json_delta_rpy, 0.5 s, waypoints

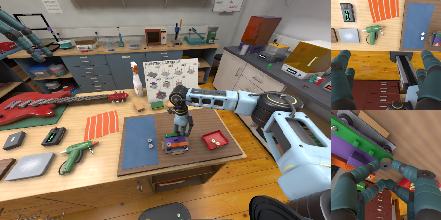R 434 -171 954, -23 -18 -96, 60 -80 0, 15, tips 19 -15 131, 19 16 131, -19 6 128, -19 -6 127. L 476 304 1351, 0 0 -100, 0 -100 0, 112, tips 19 66 131, 19 -66 131, -19 -66 131, -19 66 131. Base. Head -10 45. Camera 134 -13 1448, 69 -12 -71, -17 -98 0

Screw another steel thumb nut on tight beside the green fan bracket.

{"right": {"position": {"x": -0.6, "y": 17.7, "z": -0.6}, "rotation": {"roll": -0.2, "pitch": 0.0, "yaw": -72.1}, "grip": 0.00, "thumb": {"thumb_x": 0.2, "thumb_y": 12.6, "thumb_z": -5.1}, "index": {"index_x": 0.0, "index_y": -20.8, "index_z": -9.0}, "middle": {"middle_x": 0.0, "middle_y": -10.4, "middle_z": -5.4}, "ring": {"ring_x": 0.0, "ring_y": 10.4, "ring_z": -5.5}}, "left": {"position": {"x": 0.3, "y": -0.5, "z": 0.1}}}
